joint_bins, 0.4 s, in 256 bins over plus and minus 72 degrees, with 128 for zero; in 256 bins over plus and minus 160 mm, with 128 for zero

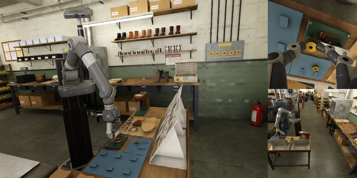R joints -5 51 11 95 -25 41 -134, 621 134 894, 0 0 -100, -84 54 0, 22, tips 0 -27 175, 30 120 161, 0 18 177, -30 123 159. Torso joints 874. Base. Camera 1471 -145 1367, -86 46 -21, 49 87 -7

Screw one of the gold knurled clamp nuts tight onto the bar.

112 128 108 127 156 127 197 12 128 128 128 128 128 128 128 128 128 128 128 128 129 128 128 128
